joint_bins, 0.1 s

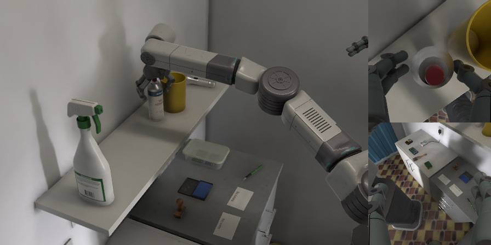R joints 80 41 -32 111 123 -89 74, 429 -70 256, -10 80 -60, 99 12 0, 126, tips 0 -75 146, 12 74 147, -12 74 147. L joints 113 6 102 45 79 81 -136, 716 557 112, 35 3 -93, 9 -100 0, 66, tips 0 43 146, 12 -41 147, -12 -40 147. Torso joints 433. Camera -444 863 753, 79 -28 -54, -34 -94 -1

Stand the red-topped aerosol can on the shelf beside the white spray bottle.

128 128 128 128 128 128 128 255 128 128 128 128 128 128 128 128 128 128 128 128 128 128 128 128 126 128 126 128 128 131 128 128 131 128 128
